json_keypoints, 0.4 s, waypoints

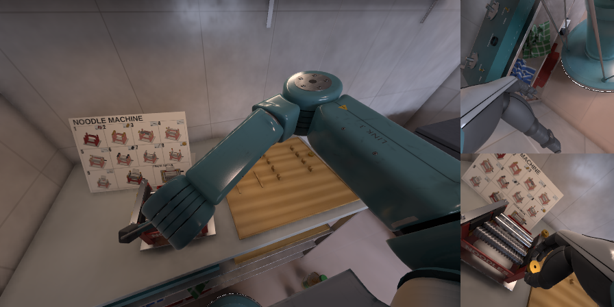R 363 4 976, 0 0 -100, 98 -18 0, 35, tips 14 22 124, 24 71 125, 7 72 125. L 25 337 610, -38 27 -89, -88 21 43, 96, tips 15 12 123, 21 -106 124, 4 -106 125. Base. Head -17 43. Camera 150 -25 1359, 69 -22 -69, -30 -95 0
{"right": {"points": [363.6, 4.4, 1096.0, 336.1, 9.2, 976.1, 390.3, -0.5, 976.0], "thumb": [14.3, 21.7, 124.2], "index": [23.5, 71.3, 125.1], "middle": [6.6, 72.3, 125.3]}, "left": {"points": [70.3, 304.4, 716.2, -25.8, 348.5, 635.0, 75.9, 324.5, 584.5], "thumb": [15.2, 12.0, 123.1], "index": [21.2, -105.7, 124.2], "middle": [4.1, -106.2, 125.3]}, "base": [0.0, 0.0, 0.000], "head": [-0.302, 0.759]}

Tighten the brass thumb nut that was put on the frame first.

{"right": {"points": [389.1, 18.8, 1123.3, 360.1, 19.5, 1003.4, 417.6, 17.9, 1003.3], "thumb": [14.8, 21.4, 124.2], "index": [23.6, 73.3, 125.1], "middle": [6.3, 72.6, 125.2]}, "left": {"points": [70.4, 304.2, 716.3, -25.6, 348.3, 635.1, 76.0, 324.4, 584.6], "thumb": [15.1, 12.0, 123.1]}, "base": [0.0, -0.1, 0.000]}
